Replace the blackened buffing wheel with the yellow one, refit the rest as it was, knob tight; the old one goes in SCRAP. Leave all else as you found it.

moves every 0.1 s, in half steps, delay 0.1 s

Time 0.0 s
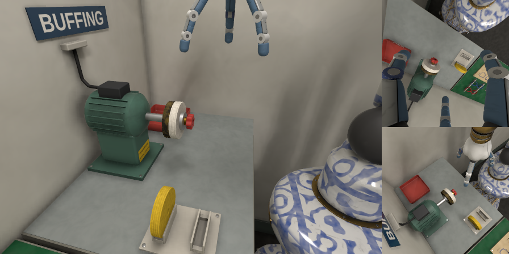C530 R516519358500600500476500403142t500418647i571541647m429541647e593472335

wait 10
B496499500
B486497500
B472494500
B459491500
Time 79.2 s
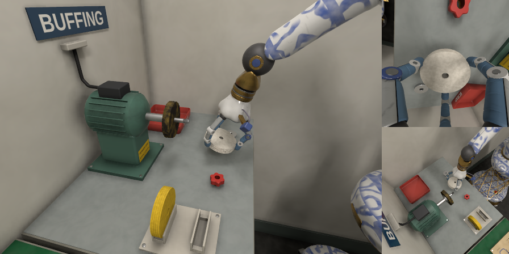C530 R523592383476597509411474537093t500446647i547526647m453527646e601486350

R510534516488504470500
R508538512490502478500
R504536506494500486500
R504532502
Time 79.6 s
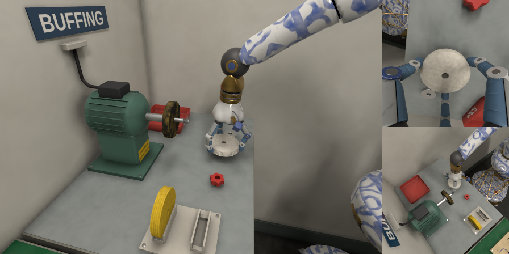C530 R526599386498600501408497540093t500446647i547526647m453527646e591495355

R502530500i470484494m529482494
R500526500
R500516500
hold
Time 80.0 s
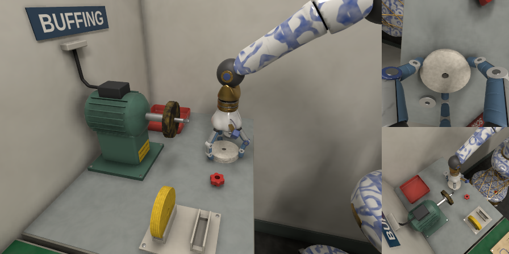C530 R526605386500600500408500540093t500446647i547527647m452527646e588499357

hold
R500506500t500511499i485491499m515491499
R500504500t500499500i500500501m500500501
Ri501500500m499500500
R502502500t500499500i501501500m499501500
Rt500499500i501501500m499501500
R500494500t500498500i502501500m498501500
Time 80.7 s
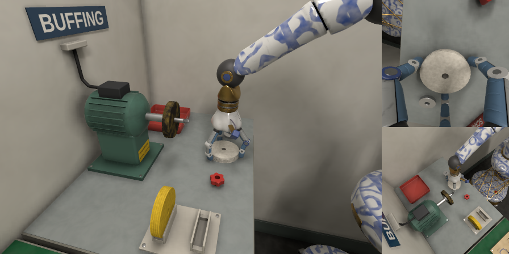C530 R526605386500600500408500540097t500444647i549528647m450527647e588499357

R500470500t500491500i507505500m493505500
R498446498502500502500t500489500i510506500m491506500
R496440492506500514500i508505500m493505500
R490446486510498526500t500496500
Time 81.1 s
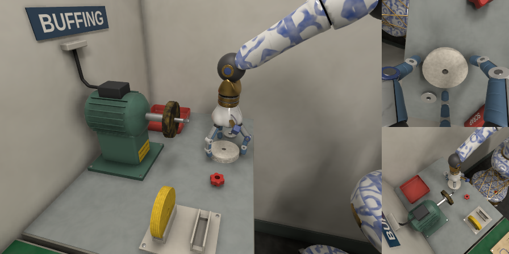C530 R526599386499600501408499540111t500436647i554532647m445531647e591496356

R488460482514496534500
R486472480516496536500
R486478480516498536500
R486478482514498536500
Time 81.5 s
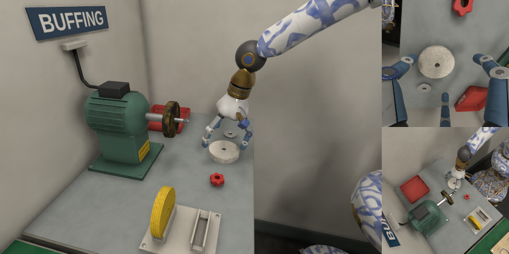C530 R523591383477597509410476537119t500432647i558534647m441534647e601486350

R486478482514496538500
R486478482516496538500
R486478482516496538500
R484480482514496538500
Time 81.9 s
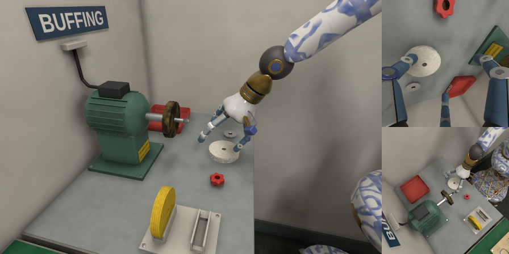C530 R519586379452586519420449531119t500432647i558534647m441534647e609481345

R484480482514496536500
R484480482514494536500
R484480482514494538500e502500500
R486480484512496538500e494504506
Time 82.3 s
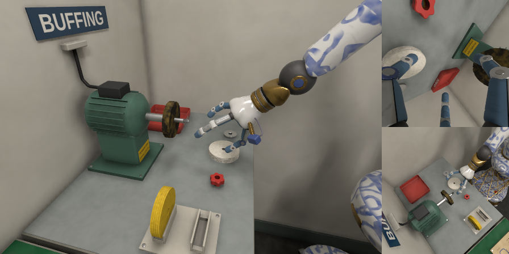C530 R515581375431568525436427522119t500432647i558534647m441534647e611479341

R486480482512496538500
R484480480512494540500
R482482482512494540500
R482482484512496540500
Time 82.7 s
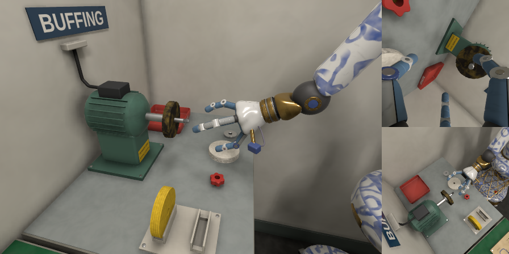C530 R512576372414544527458410513119t500432647i558534647m441534647e609480342

R480482484512496538500
R474482486512494538500
R462484490510494536500
R450486496510496532500
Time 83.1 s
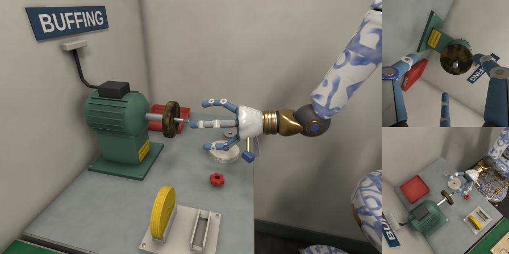C530 R507571369405517527484401505119t500432647i558534647m441534647e599486344

R442492504506498522500
R440496510502498510500
R442498514
R448500514
